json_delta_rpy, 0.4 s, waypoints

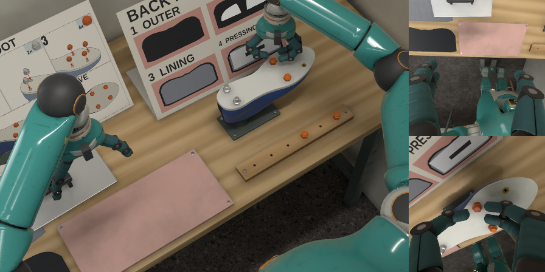R 618 -302 152, 0 0 -100, -50 -87 0, 22, tips 0 -20 129, 12 19 131, -12 19 131. L 455 224 357, 0 0 -100, 0 -100 0, 126, tips 0 75 145, 12 -74 147, -12 -74 147. Base. Camera -151 303 1386, 46 -24 -85, -52 -86 -4

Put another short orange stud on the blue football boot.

{"right": {"position": {"x": -10.0, "y": 0.7, "z": 16.1}, "rotation": {"roll": 0.0, "pitch": 0.0, "yaw": 3.7}, "thumb": {"thumb_x": 0.0, "thumb_y": 0.1, "thumb_z": 0.0}, "index": {"index_x": 0.0, "index_y": -0.3, "index_z": -0.1}, "middle": {"middle_x": 0.0, "middle_y": 0.1, "middle_z": 0.4}}, "left": {"position": {"x": 0.0, "y": 0.0, "z": -0.1}}}
